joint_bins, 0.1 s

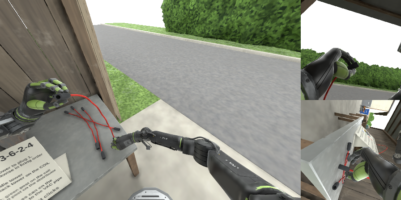R joints 47 5 -84 68 -62 27 33, 421 214 47, 53 68 -50, -78 62 2, 34, tips 15 23 124, 24 71 125, 6 71 125, -10 40 66, -21 39 60. L joints 57 94 -73 113 39 70 93, 338 266 487, -8 -100 2, -50 2 -86, 14, tips 15 -32 124, 24 -61 125, 7 -61 125, -10 -43 56, -22 -42 51. Torso joints 399. Base. Head 0 41. Camera 106 3 676, 75 0 -66, 0 -100 0

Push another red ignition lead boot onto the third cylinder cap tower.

126 122 132 117 130 132 121 90 128 128 128 128 128 128 128 128 128 128 128 128 128 128 128 128 128 128 128 128 128 128 0 128 128 128 128 128 128 128 128 128 128 128 128 128 128 128 128 128 128 128 128 128
